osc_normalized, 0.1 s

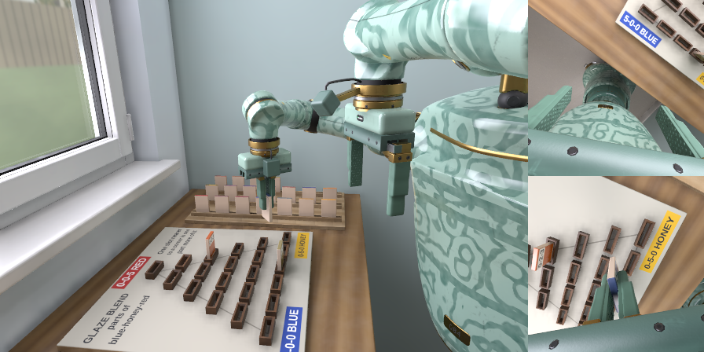R 398 -342 144, 0 -1 -100, -99 -15 0, 7. L 329 -14 275, 0 0 -100, -7 -100 0, 110. Base. Camera 611 428 466, -25 -92 -31, -96 28 -4

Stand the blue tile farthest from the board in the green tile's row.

[0.047, 0.142, -0.001, 0.003, 0.001, -0.080, 0.99, 0.000, 0.000, 0.000, 0.000, 0.000, 0.000, -1.00, 0.000, 0.000, 0.000]
